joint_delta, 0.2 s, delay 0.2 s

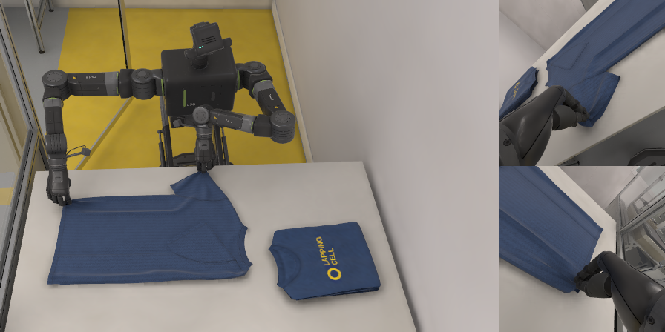R joints 100 98 -90 103 83 -53 12, 444 -543 834, 0 0 -100, 100 -9 0, 0, tips 14 45 124, 23 52 126, 4 53 126, -13 47 121, -27 49 109. L joints 105 10 -93 129 58 -99 112, 362 -39 840, -1 0 -100, -100 10 1, 0, tips 13 -49 124, 21 -49 125, 4 -54 127, -13 -47 122, -28 -49 110. Torso joints 167. Base. Camera 1713 -242 2465, -62 19 -76, 20 98 8

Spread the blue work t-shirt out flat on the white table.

R501499503500501495500500t505533482i495480491m501490494r500500500l500500500 L506501510497511498493500t507467482i498520491m500513494r500501500l500500500
